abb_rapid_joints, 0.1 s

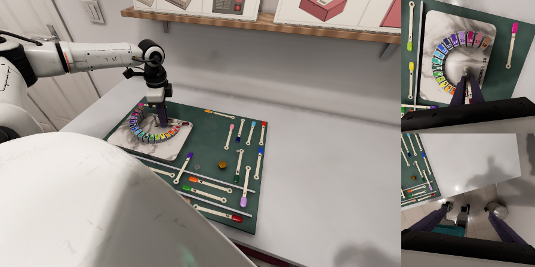R joints 117 42 -79 117 -58 105 -99, 326 -152 301, 0 0 -100, 0 -100 0, 128. L joints 88 83 -98 96 -91 80 148, 398 502 42, 0 0 -100, 71 71 0, 14. Torso joints 393. Base. Camera 128 55 503, 50 48 -72, 69 -73 0
T_ROB_R: MoveAbsJ [117.0,41.8,-79.3,116.9,-58.0,105.0,-98.6], vmax, fine, tool0;
T_ROB_R: g_MoveTo 128.0;
T_ROB_L: MoveAbsJ [88.4,83.2,-98.5,95.8,-91.3,80.2,147.8], vmax, fine, tool0;
T_ROB_L: g_MoveTo 13.9;
Set_torso [393.0];
Set_base [0.0,0.0,0.0];

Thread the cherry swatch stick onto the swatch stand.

T_ROB_L: MoveAbsJ [89.2,83.5,-97.6,96.1,-91.1,81.7,147.8], vmax, fine, tool0;
